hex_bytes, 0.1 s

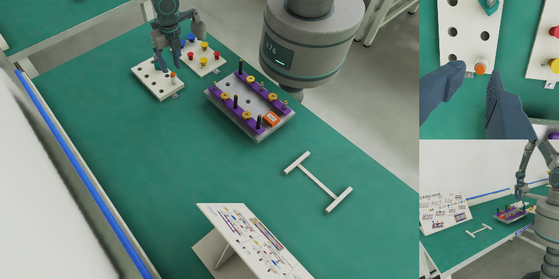R -147 727 791, 0 100 0, 87 0 49, 33. Base. Camera 1652, -3 84 54, 100 3 0

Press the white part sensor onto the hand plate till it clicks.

8017FE865800800800A1F800800800
